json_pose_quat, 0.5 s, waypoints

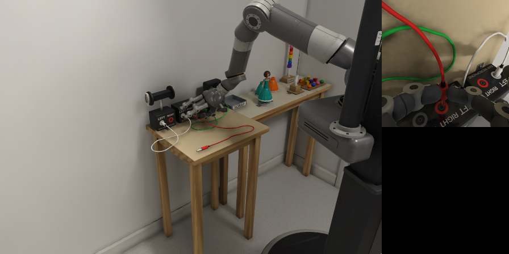R 648 367 46, 24 61 -76, -28 79 55, 5, tips 0 -18 159, 30 95 176, 0 11 160, -30 94 176. Camera -629 768 703, 85 -24 -47, -29 -96 -4
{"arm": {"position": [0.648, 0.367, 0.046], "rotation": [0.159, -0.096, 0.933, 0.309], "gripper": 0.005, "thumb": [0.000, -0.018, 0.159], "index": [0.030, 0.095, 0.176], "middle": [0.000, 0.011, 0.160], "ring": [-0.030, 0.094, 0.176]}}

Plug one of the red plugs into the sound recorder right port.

{"arm": {"position": [0.651, 0.366, 0.044], "rotation": [0.161, -0.096, 0.932, 0.310], "gripper": 0.000, "thumb": [0.000, -0.005, 0.151], "index": [0.030, 0.090, 0.178], "middle": [0.000, -0.008, 0.149], "ring": [-0.030, 0.090, 0.178]}}
